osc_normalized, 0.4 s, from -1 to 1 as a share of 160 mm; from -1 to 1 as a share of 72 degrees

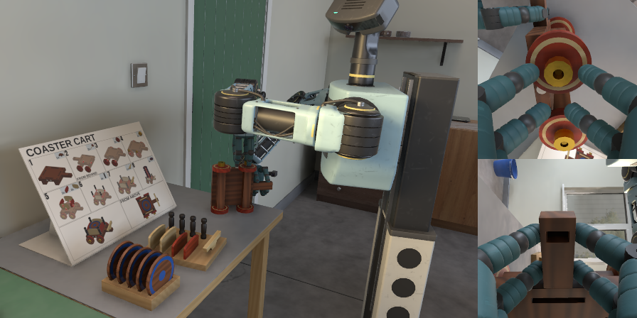R 305 -190 76, -40 91 0, 0 0 100, 19, tips 18 -17 130, 19 18 130, -19 18 130, -19 -17 130. L 368 -139 171, 0 -1 -100, -33 94 0, 30, tips 18 24 130, 19 -22 131, -19 -13 128, -19 14 128. Base. Camera 157 1051 533, 17 -94 -28, -98 -20 5

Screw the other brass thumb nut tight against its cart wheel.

[0.000, 0.000, 0.000, 0.000, 0.000, 0.000, 0.93, 0.000, 0.000, 0.000, 0.000, 0.000, 0.000, 0.000, 0.000, 0.000, 0.000, 0.000, 0.000, -0.019, 0.028, 0.008, 0.001, 0.001, 0.236, 0.42, 0.000, -0.007, 0.000, 0.000, 0.000, 0.000, 0.000, -0.020, 0.006, 0.000, 0.017, 0.006, 0.000, 0.000, 0.000]
